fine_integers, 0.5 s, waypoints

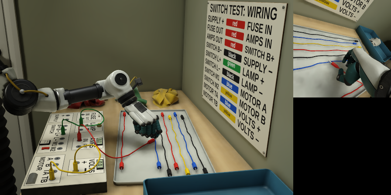R 459 -595 31, 8 2 -100, 22 -98 0, 11, tips 17 29 107, 18 65 108, 6 43 74, -10 40 66, -21 39 60. Base. Camera -218 -1301 503, 66 69 -31, 72 -69 0
45945,-59453,3150,-31073,-3475,-1332,1063,1713,2864,10685,1762,6510,10767,644,4345,7399,-1017,4048,6574,-2112,3879,5965,0,0,0

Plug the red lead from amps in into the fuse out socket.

46214,-59379,80,-31217,-2044,-1341,1188,1710,2859,10685,1722,6557,10821,641,4349,7412,-1025,3990,6609,-2078,3872,5973,26,9,1
